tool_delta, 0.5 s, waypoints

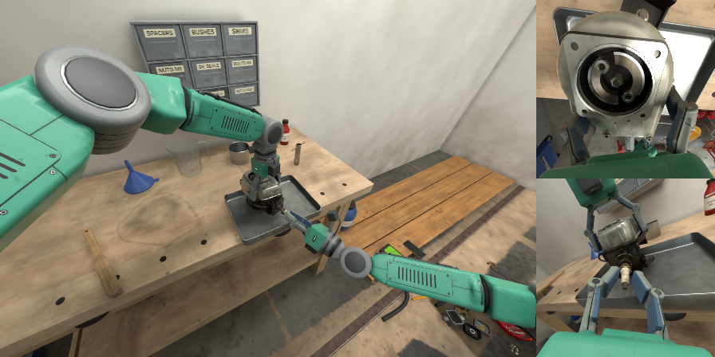R 70 481 389, -71 1 71, 57 59 57, 21. L -8 445 469, 0 100 0, 71 0 70, 102. Base. Head 0 40. Camera 1430, 0 64 76, 100 0 0

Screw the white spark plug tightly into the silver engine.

R500500498500500434500 L501500501500500500489 B500500500
